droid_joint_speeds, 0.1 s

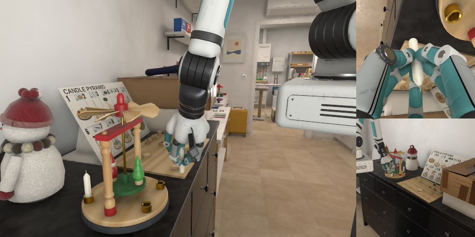R joints -42 27 138 -65 27 123, 389 160 1060, 31 -28 -91, 88 -27 38, 9, tips 0 -13 147, 13 -4 147, 8 10 147, -7 10 147, -11 -4 146. Torso joints 899. Base. Camera 113 638 1291, 50 -84 -22, -86 -52 0

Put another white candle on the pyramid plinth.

[-0.53, 0.01, -0.12, 0.22, -0.06, -0.23, 1.00, 0.000, 0.000, 0.000, 0.000, 0.000, 0.000, 0.000, 0.000, 0.000, 0.000, 0.000, 0.000, 0.000, 0.000, 0.000, 0.000, 0.000, 0.000, 0.00]
